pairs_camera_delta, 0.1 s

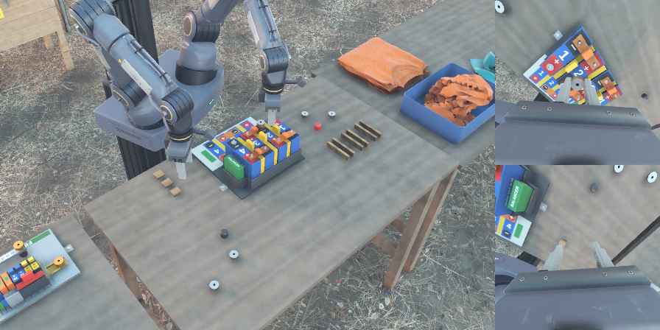R -177 4 1378, 1 69 72, -17 71 -68, 57. L 78 -150 1565, -1 69 72, -3 72 -69, 24. Base. Camera 1213, 0 -69 -72

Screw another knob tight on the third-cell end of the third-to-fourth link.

R: position x=+0 y=+0 z=+0 | L: position x=-7 y=+14 z=-19 rotation rx=-0.4 ry=-12.1 rz=-13.3 grip=-24 | base forward=+0 left=+0 turn_left=+0.0
